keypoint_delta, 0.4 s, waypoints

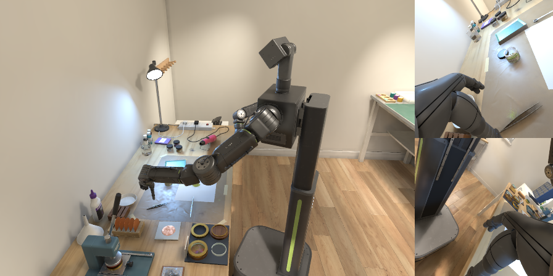R 191 807 1440, 0 100 0, -6 0 -100, 81, tips 13 -11 103, 20 89 104, 5 90 105, -8 33 56, -18 33 50. L -305 838 1049, 3 100 1, 43 -1 -90, 81, tips 13 11 103, 20 -89 104, 5 -89 105, -9 -34 55, -18 -33 50. Base. Camera 1693, -1 46 89, 100 3 0

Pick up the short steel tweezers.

R500500500499499502499500502t500500500r499500501l500500500 L504512487490501497494499499t500500500i500500500m500500500r500500500l501500500 B500500500
